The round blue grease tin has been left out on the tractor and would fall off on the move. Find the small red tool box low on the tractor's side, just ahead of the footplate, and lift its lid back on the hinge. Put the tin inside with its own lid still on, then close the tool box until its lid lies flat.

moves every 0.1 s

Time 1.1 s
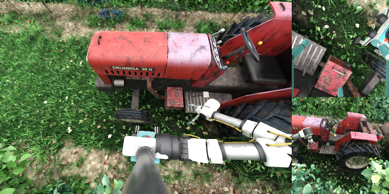C569 R611744300500600500400500507175t500404700i583548700m417548700e634607238 E504569

R499499499
E491496
E468486
E435472
E402457
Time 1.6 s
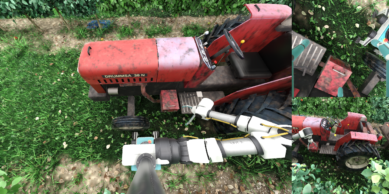C565 R599745315500600500400500491175t500404700i583548700m417548700e632608258 E495565

E376446
E363440
E364440
E379447
E407459
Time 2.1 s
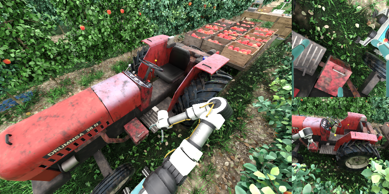C548 R526750355500600500428500430175t500404700i583548700m417548700e588614331 E456548

E443475
hold
hold
hold
hold
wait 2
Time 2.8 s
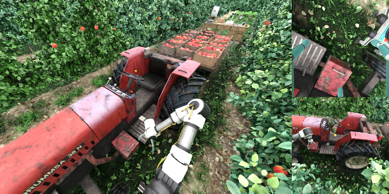C544 R508752356500600500439500421175t500404700i583548700m417548700e573615341 E448544

R494503500500505500500t500503500i498499500m502499500
R488509501500510500500t500508500i493496500m507496500
R482516502500516500500t500512500i490494500m510494500
R478520504501520500500t500511500i490494500m510494500
R475522504501523500500t500511500i491495500m509495500
